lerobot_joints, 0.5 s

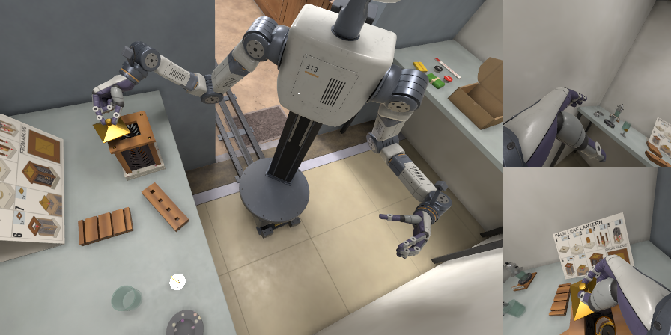R joints -4 30 51 121 46 -76 57, 455 -539 247, 72 39 -58, 47 -88 0, 4, tips 16 33 124, 18 60 125, 7 45 63, -10 43 56, -22 42 51. L joints -23 14 44 113 115 -63 -13, 384 360 177, 43 -88 -19, -85 -34 -40, 96, tips 15 12 123, 21 -106 124, 4 -106 125, -13 -107 122, -28 -104 102. Torso joints 708. Base. Camera 783 -21 855, -52 -10 -85, -38 92 12
{"right_j1.pos": -3.6, "right_j2.pos": 30.0, "right_j3.pos": 51.1, "right_j4.pos": 121.0, "right_j5.pos": 45.8, "right_j6.pos": -76.4, "right_j7.pos": 57.3, "right_grip.pos": 4, "right_thumb_x.pos": 16.1, "right_thumb_y.pos": 33.2, "right_thumb_z.pos": 124.1, "right_index_x.pos": 18.5, "right_index_y.pos": 59.6, "right_index_z.pos": 125.4, "right_middle_x.pos": 6.6, "right_middle_y.pos": 44.6, "right_middle_z.pos": 62.8, "right_ring_x.pos": -10.0, "right_ring_y.pos": 43.3, "right_ring_z.pos": 55.6, "right_little_x.pos": -22.0, "right_little_y.pos": 42.0, "right_little_z.pos": 50.6, "left_j1.pos": -23.4, "left_j2.pos": 14.4, "left_j3.pos": 44.2, "left_j4.pos": 112.9, "left_j5.pos": 115.4, "left_j6.pos": -62.5, "left_j7.pos": -13.2, "left_grip.pos": 100, "left_thumb_x.pos": 15.0, "left_thumb_y.pos": 12.0, "left_thumb_z.pos": 123.1, "left_index_x.pos": 21.1, "left_index_y.pos": -105.6, "left_index_z.pos": 124.2, "left_middle_x.pos": 4.0, "left_middle_y.pos": -106.2, "left_middle_z.pos": 125.3, "left_ring_x.pos": -12.6, "left_ring_y.pos": -106.9, "left_ring_z.pos": 121.5, "left_little_x.pos": -28.1, "left_little_y.pos": -104.4, "left_little_z.pos": 102.2, "t1.pos": 707.7, "forward.pos": 0.0, "left.pos": 0.0, "turn_left.pos": 0.0}

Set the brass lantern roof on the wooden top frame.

{"right_j1.pos": -8.0, "right_j2.pos": 21.4, "right_j3.pos": 52.3, "right_j4.pos": 132.4, "right_j5.pos": 34.5, "right_j6.pos": -78.0, "right_j7.pos": 65.0, "right_grip.pos": 0, "right_thumb_x.pos": 18.4, "right_thumb_y.pos": 53.9, "right_thumb_z.pos": 116.6, "right_index_x.pos": 19.2, "right_index_y.pos": 38.6, "right_index_z.pos": 116.5, "right_middle_x.pos": 6.6, "right_middle_y.pos": 44.1, "right_middle_z.pos": 63.1, "right_ring_x.pos": -10.2, "right_ring_y.pos": 43.6, "right_ring_z.pos": 55.4, "right_little_x.pos": -21.6, "right_little_y.pos": 42.0, "right_little_z.pos": 50.6, "left_j1.pos": -23.4, "left_j2.pos": 14.3, "left_j3.pos": 44.2, "left_j4.pos": 112.9, "left_j5.pos": 115.4, "left_j6.pos": -62.5, "left_j7.pos": -13.2, "left_grip.pos": 100, "left_thumb_x.pos": 15.0, "left_thumb_y.pos": 12.0, "left_thumb_z.pos": 123.1, "left_index_x.pos": 21.1, "left_index_y.pos": -105.6, "left_index_z.pos": 124.2, "left_middle_x.pos": 4.0, "left_middle_y.pos": -106.2, "left_middle_z.pos": 125.3, "left_ring_x.pos": -12.6, "left_ring_y.pos": -106.9, "left_ring_z.pos": 121.5, "left_little_x.pos": -28.1, "left_little_y.pos": -104.4, "left_little_z.pos": 102.2, "t1.pos": 707.7, "forward.pos": 0.0, "left.pos": 0.0, "turn_left.pos": 0.0}
